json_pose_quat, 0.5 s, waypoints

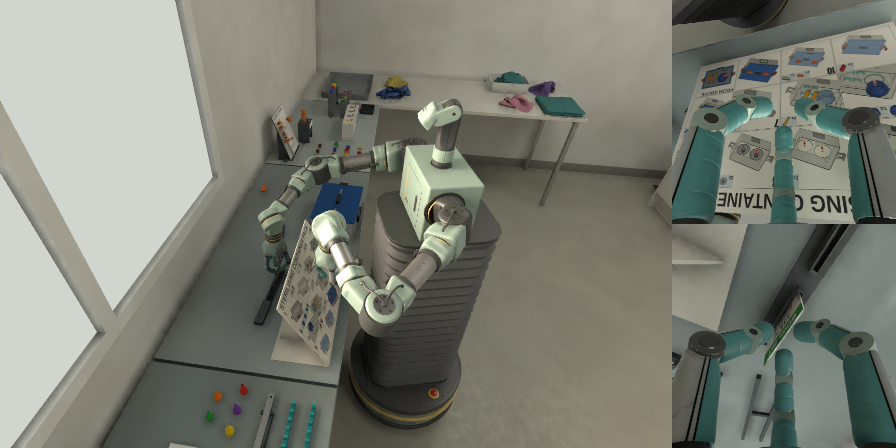R 584 -56 58, 0 0 -100, 95 -30 0, 22, tips 0 -19 146, 16 9 146, -16 9 146. L 398 184 237, -4 -14 -99, -4 99 -14, 24, tips 0 20 147, 18 -10 147, -18 -10 147. Base. Camera 495 1042 1143, -10 -77 -63, -99 11 2
{"right": {"position": [0.584, -0.056, 0.058], "rotation": [0.000, 0.807, 0.590, -0.002], "gripper": 0.022, "thumb": [0.000, -0.019, 0.146], "index": [0.016, 0.009, 0.146], "middle": [-0.016, 0.009, 0.146]}, "left": {"position": [0.398, 0.184, 0.237], "rotation": [0.022, 0.018, -0.997, 0.069], "gripper": 0.024, "thumb": [0.000, 0.020, 0.147], "index": [0.018, -0.010, 0.147], "middle": [-0.018, -0.010, 0.147]}, "base": [0.000, 0.000, 0.000]}

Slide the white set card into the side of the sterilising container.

{"right": {"position": [0.583, -0.056, 0.058], "rotation": [0.001, 0.811, 0.585, 0.001], "gripper": 0.012, "thumb": [0.000, -0.014, 0.146], "index": [0.012, 0.007, 0.146], "middle": [-0.012, 0.007, 0.146]}, "left": {"position": [0.399, 0.184, 0.237], "rotation": [0.020, 0.017, -0.997, 0.069], "thumb": [0.000, 0.019, 0.147], "index": [0.017, -0.011, 0.147]}}
